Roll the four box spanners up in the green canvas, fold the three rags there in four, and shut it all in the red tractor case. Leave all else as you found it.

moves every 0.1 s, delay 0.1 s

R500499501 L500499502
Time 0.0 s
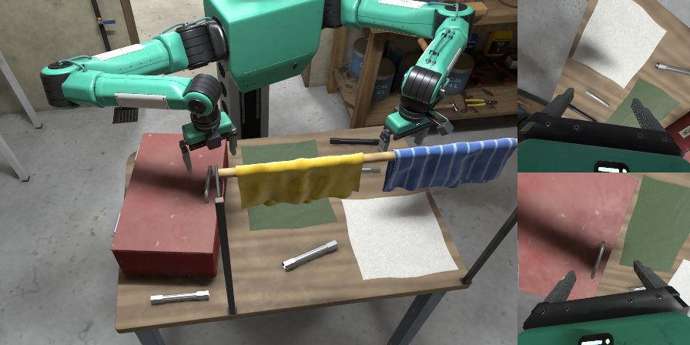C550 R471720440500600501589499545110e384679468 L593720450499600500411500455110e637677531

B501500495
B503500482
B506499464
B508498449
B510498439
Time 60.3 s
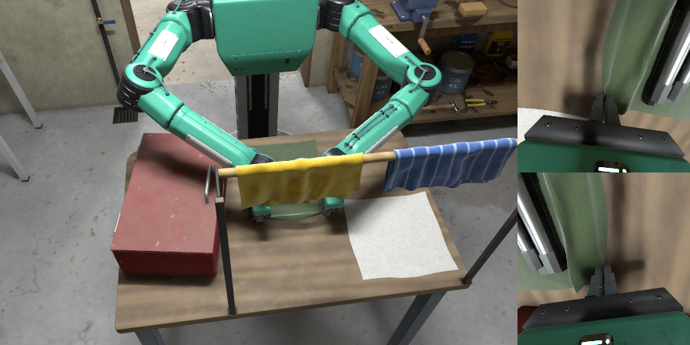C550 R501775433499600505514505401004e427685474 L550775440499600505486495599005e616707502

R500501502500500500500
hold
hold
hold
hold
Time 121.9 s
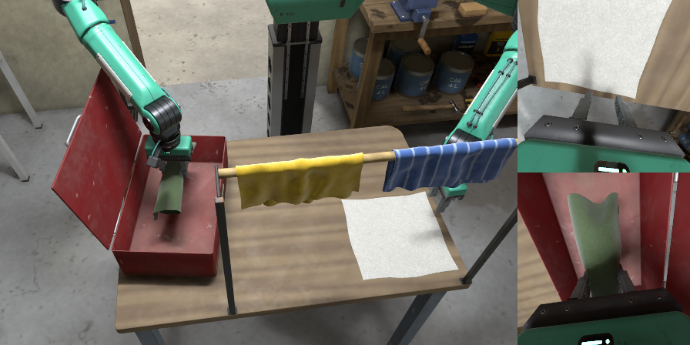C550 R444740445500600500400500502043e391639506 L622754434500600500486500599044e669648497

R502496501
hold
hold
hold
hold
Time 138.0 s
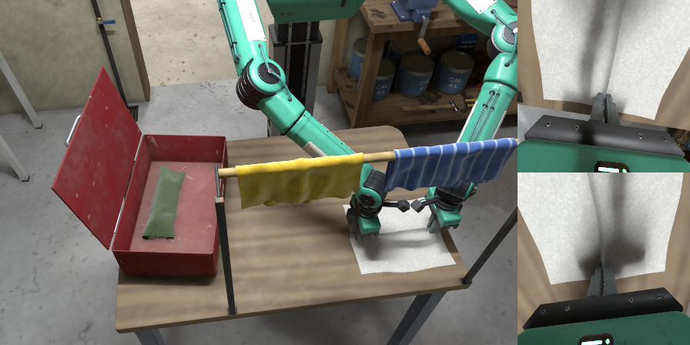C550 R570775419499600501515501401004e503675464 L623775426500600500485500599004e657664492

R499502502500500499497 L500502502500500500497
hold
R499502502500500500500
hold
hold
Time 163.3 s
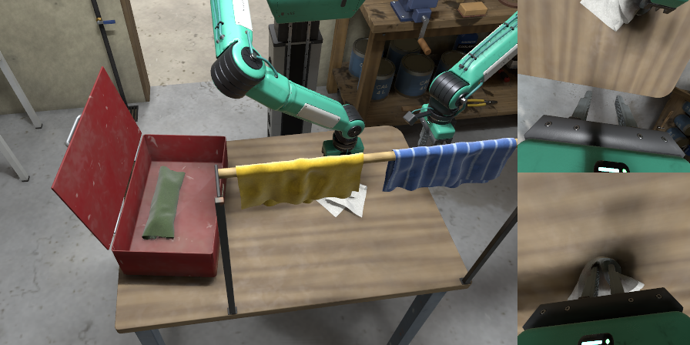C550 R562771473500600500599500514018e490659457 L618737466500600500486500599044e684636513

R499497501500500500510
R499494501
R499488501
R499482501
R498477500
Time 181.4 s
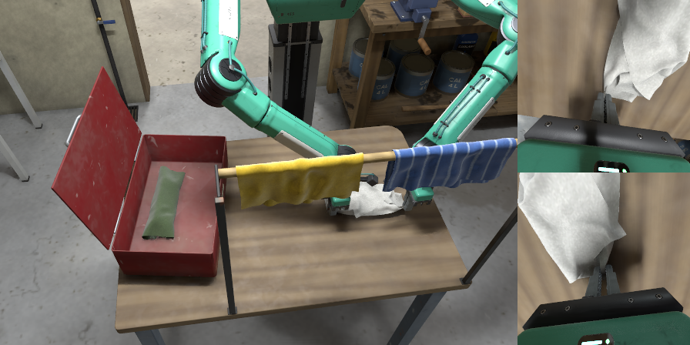C550 R554775440500600502515502401010e480667458 L608769440500600500485500599002e661657492

hold
R499502503500500500497
hold
R498502502500500500497
R498502502500500500497
R499502502500501500497
R499502502500501500497
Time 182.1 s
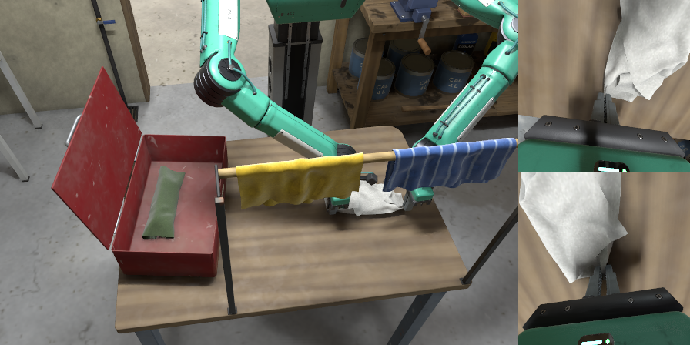C550 R554775441500600502515502401009e479667458 L608769440500600500485500599002e661657492

R499502502500500500497
R499502502500500500497
R498502502500500500497
hold
R499502502501500500497
R499502502501500500497
hold
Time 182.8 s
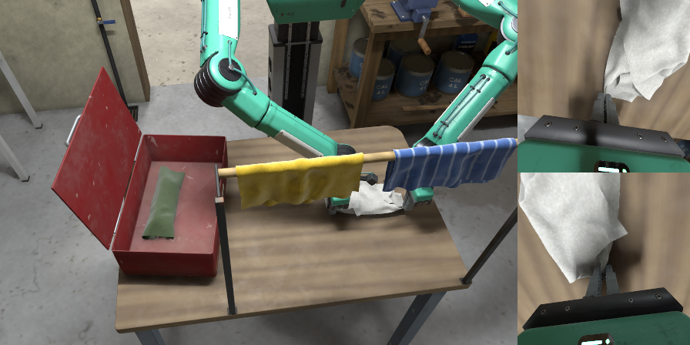C550 R554775441500600503514503401009e480667458 L608769440500600500485500599002e661657492

R499502502500500499497
hold
R498502502500500500500
R499502502500500500497
R499500502 L499498501
R499497501 L499496502
R499492498499500500500 L499494503
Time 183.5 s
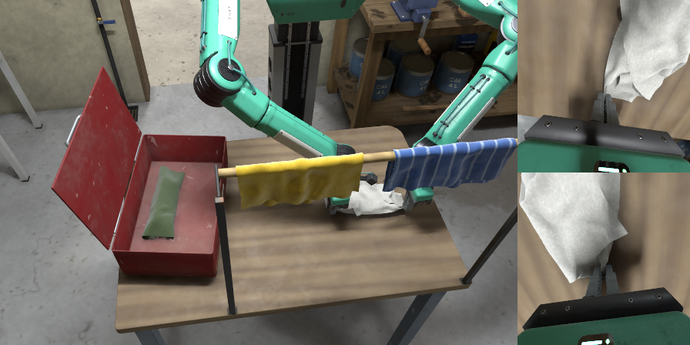C550 R554775441500600502514502401009e479667458 L607769440500600500485500599002e661657492

R499486496 L499492505
R499482495499500500500 L499489506
R499479495499500500500 L499485505
R499478496499500500500 L499481504
R499476496499500500500 L499478502
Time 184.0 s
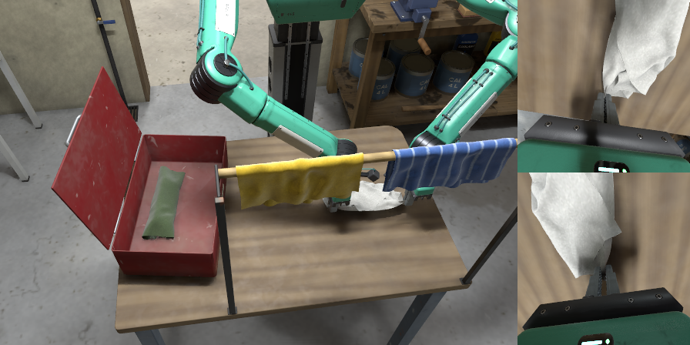C550 R554768439500600501514501401009e477662457 L607764442500600500485500599002e663654493

R499474496 L499475501
R499473497e497482497 L500472500e504484500
R499472498 L500471499e503483500
R499472498 L500471500e503486501
R499472499 L500472500e504486502
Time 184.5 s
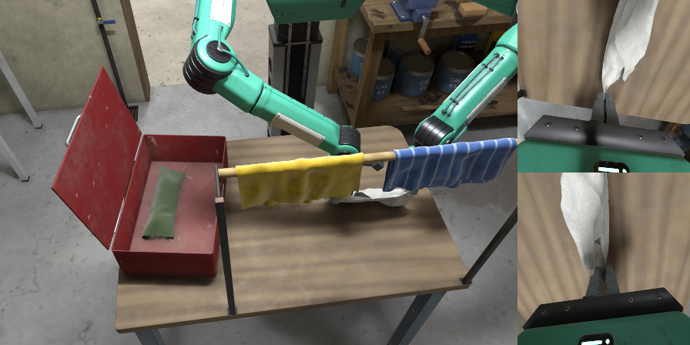C550 R554755436500600500514500401009e475653455 L607751442500600500485500599002e667646495

R499471498 L500471499
R499472498 L500471499
R500471498 L499471499
R499472499 L500472500
R499472499 L500472500
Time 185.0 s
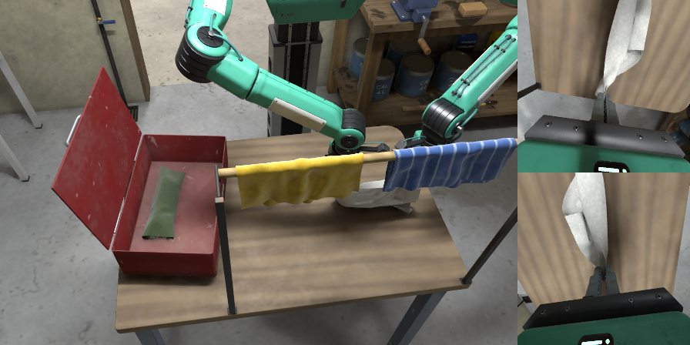C550 R554740435500600500514500401009e472645454 L608736441500600500485500599002e670638497

R499471498 L500471499e502485502
R499471498 L500471500e499485500
R499472498 L499471499
R499473500 L499472500
R500470498 L500471499
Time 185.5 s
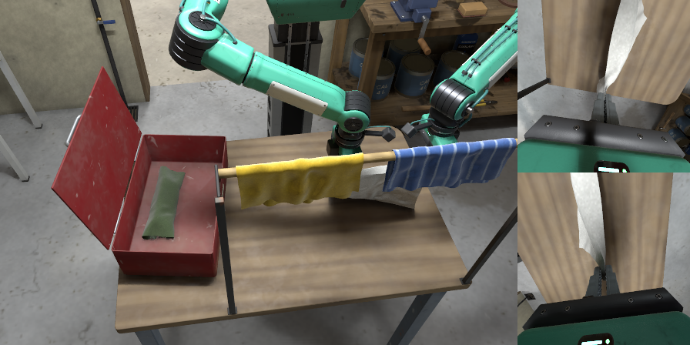C550 R554726434500600500514500401009e469637454 L608721440500600500485500599002e672631499

R499472499e498483501 L500474500
R499474498 L500478500
R499477499 L499484500
R499483499 L499491501
R499488500 L499495500
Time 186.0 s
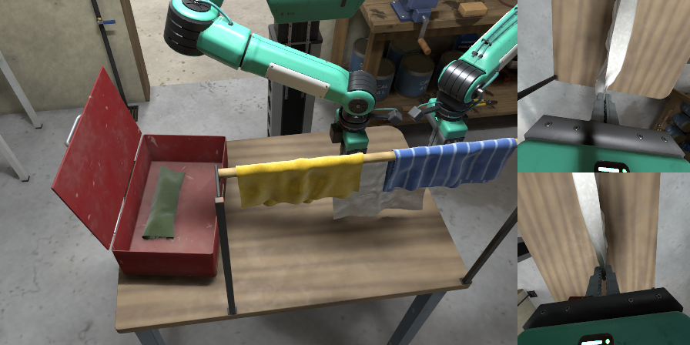C550 R554711432500600500514500401009e468628454 L609709439500600500485500599002e673625501

R499494500
hold
hold
hold
hold
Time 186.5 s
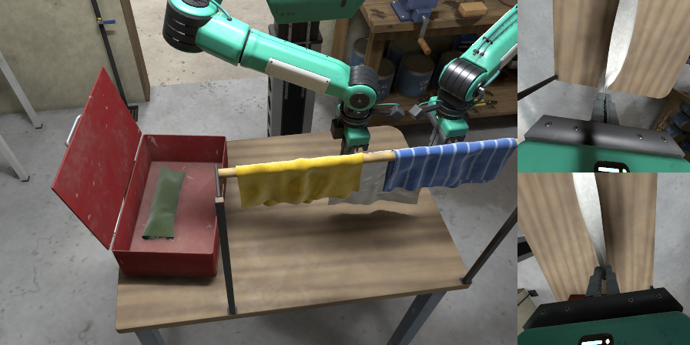C550 R554708431500600500514500401009e467627455 L608708439500600500485500599002e673625501

hold
hold
hold
hold
hold
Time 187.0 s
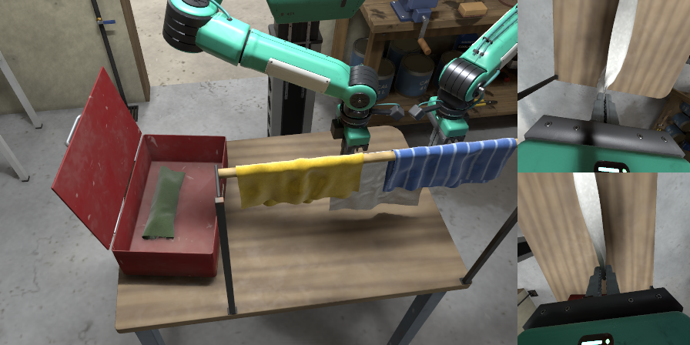C550 R554708432500600500514500401009e467627455 L608708439500600500485500599002e673625501

hold
hold
hold
hold
hold
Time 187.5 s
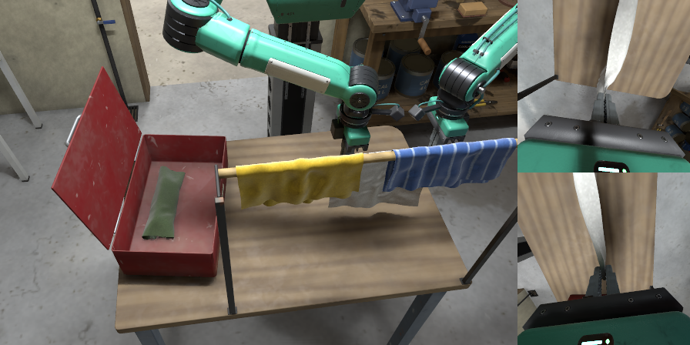C550 R554708432500600500514500401009e467627455 L608708439500600500485500599002e673625501

hold
hold
hold
hold
hold
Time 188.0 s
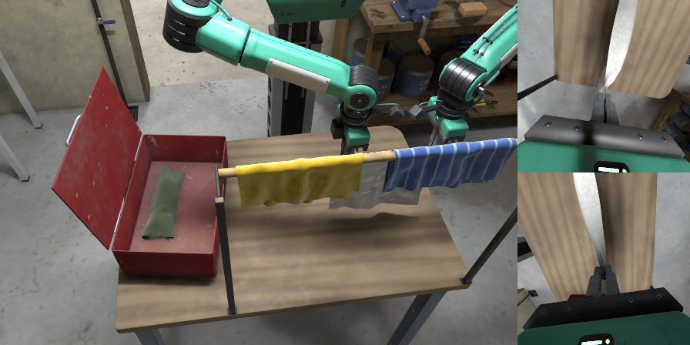C550 R554708432500600500514500401009e467627455 L608708439500600500485500599002e673625501

hold
hold
hold
hold
hold
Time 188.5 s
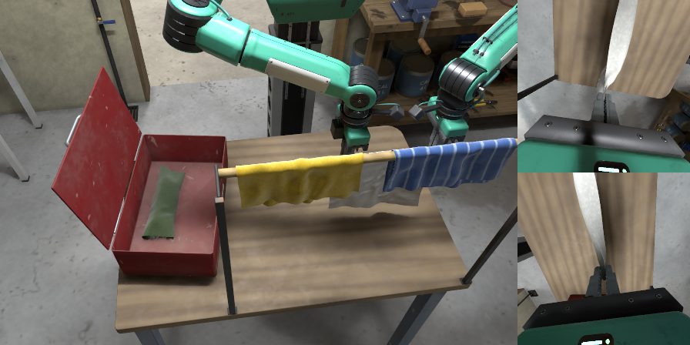C550 R554708432500600500514500401009e467627455 L608708439500600500485500599002e673625501

hold
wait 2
R498499499498500500500 L498499499499500500500
R496500495497500500500 L496500495498500500500
R493501488495500499500 L493501488496500499500
R490502482494500499500 L491501483493500499500
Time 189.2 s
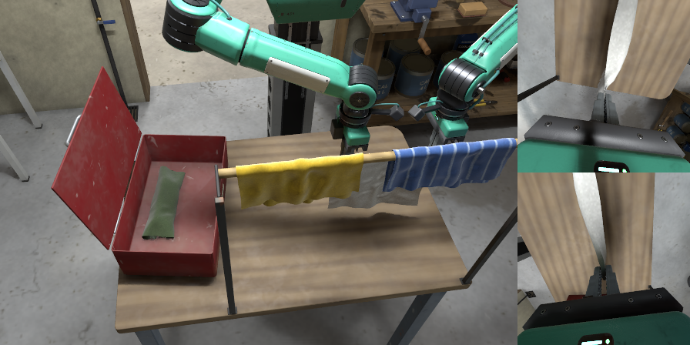C550 R554708430500600498514498401009e467627455 L608708438500600499485501599002e672625500

R488502478492500498500 L488502478491500499500
R487502476490500498500 L487502476490500498500e485500487
R487503476490500499500 L487503475490500498500e483499486
R488504477491500499497 L488503476491500499500
R489507480493500499497 L489506481493500499500
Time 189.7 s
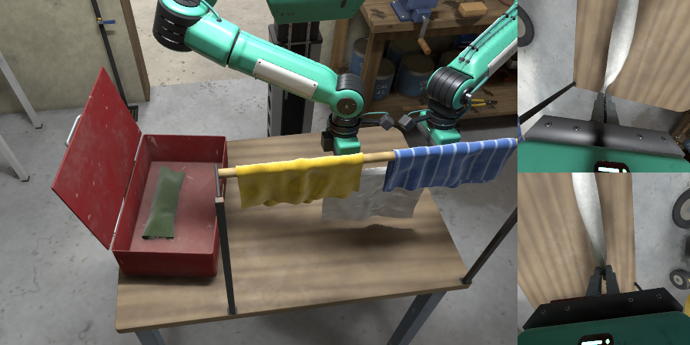C550 R548710418503599483514483402009e462627455 L602710426503599484486516598002e666625495

R491509485494500499497 L491509485494500499500
R493512490496500499497 L492512489496500500500
R494513494498500500497 L493513494497500500500
R494513499499500500497 L494513499
R495512504500500500497 L496512503
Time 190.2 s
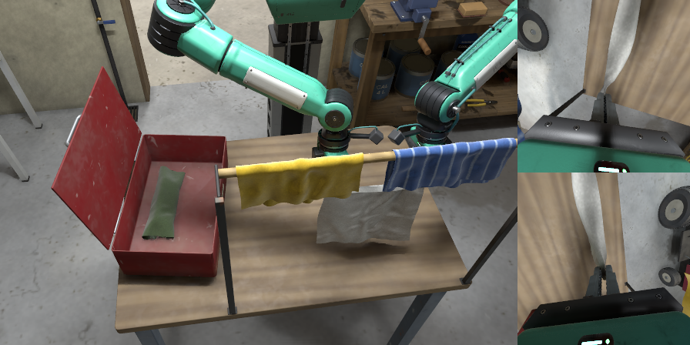C550 R543716410504597475514475404009e460630456 L598716418504597475486525596002e661629490

R496511509500500500497 L497511508501500500500
R498511513501500500497 L497511513
R498512515502500500497 L498512516502500500500
R497514517503500500497e500505500 L498514517502500501500
R497516518503500501500e501507499 L498516518503500501500e500507500
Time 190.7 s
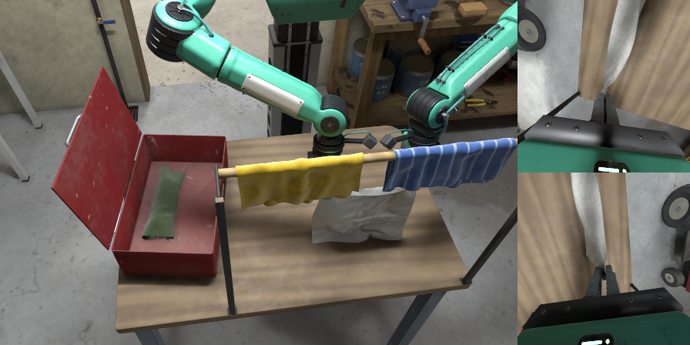C550 R542723415504597476514476404009e458633456 L596722422504597477486524596002e660632490

R497516519504500501500e502511499 L497517519504500500500
R497517519504500501500e501511500 L497517519504499500500
R496519520504500500500e500510500 L497519520504499501500
R497518520504499500500e500511500 L497518519504500501500
R497517520504500500500 L497517520504500501500
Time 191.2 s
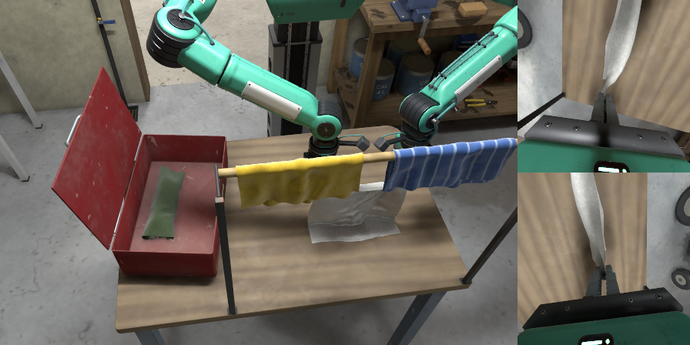C550 R540733424503598483514483403009e458637456 L595732432503599483485517597002e661636490

R497518520504500501500 L497518520504500500500
R497518520504500501500 L497517519504500500500
R497518520505500501500 L497518520504500501500
R497517519504500500500 L497518520504500501500
R497517519504500500500 L497518520504500501500e496509498
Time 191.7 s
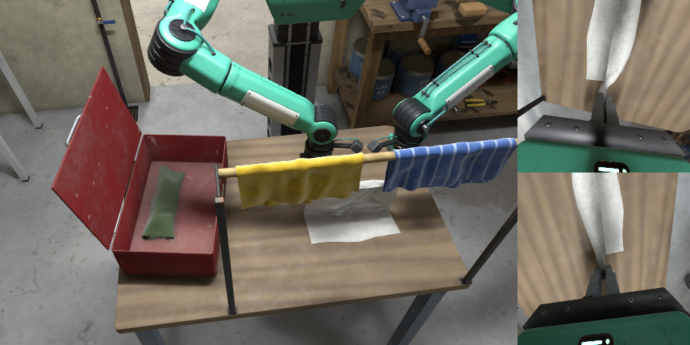C550 R539742435502600491514490401009e458643456 L593742442501600491485509598002e662642490

R497518519504500501500 L497518520504500500500e496509498
R497518519504500501500 L497517519504500500500e497511499
R497516518503500500500 L497516517504500501500e498512500
R498511514503500500500 L498512514503500501500
R498509511 L499509511502500500500
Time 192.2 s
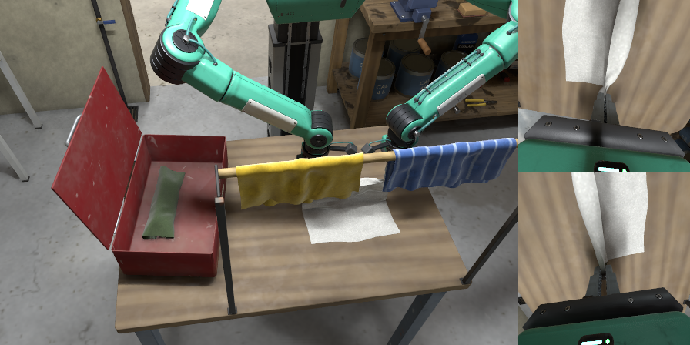C550 R537752444501600497514497401009e458649456 L592751451500600498485502599002e661647490

R499505507501500500500 L499505507
hold
hold
L500499501
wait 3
R500499499 L500500499
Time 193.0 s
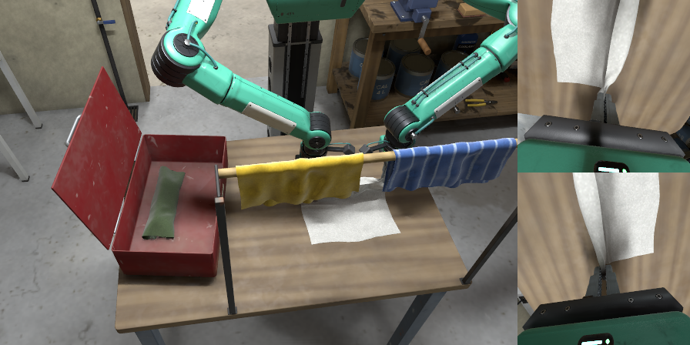C550 R537755447501600500514499401009e458651457 L592754454500600500485500599002e661649491

R501500496 L500500496
R502501491 L501501492
R502502487 L502502488
R503502484 L502503485
R504503483500500500500 L502504483501500500500
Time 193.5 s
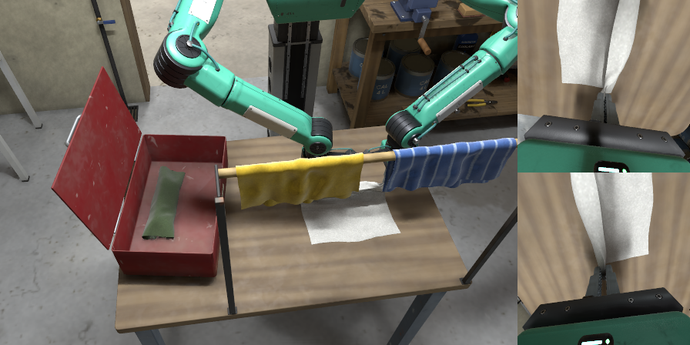C550 R538756442501600500514500401009e459651456 L592755450500600500485500599002e660649490

R503504483 L501506484
R502506483501500500500 L502508485501500500500
R502508485502500500500 L502509486501500501500
R502509487 L501510487502500501500
R503510487501500500500 L501511488502500500500
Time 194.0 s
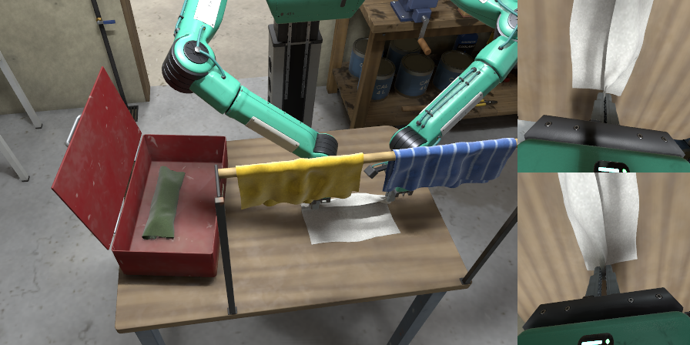C550 R539759433500600502514502401009e463655456 L593760441499600503485497599002e656653488

R502510487502500500500 L502510489502500500500e487508494
R501510489502500500500 L501509491
R501509491501500500500 L501508492501500500500
R501509492501500500500 L501508493502500500500
R501509494502500500500 L501508494
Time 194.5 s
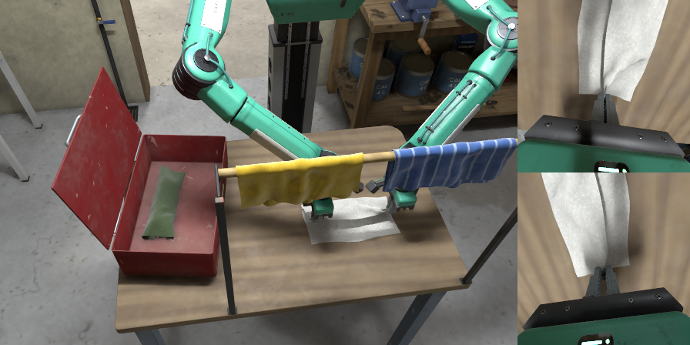C550 R541765427500600505514505401009e468660457 L594766435499600506486494599002e651658486

R501508494 L500508495501500500500
R501507494501500501500 L500507495501500500500
R500507495 L500505496
R500505497 L500503498
R500503498500500500500 L500502499
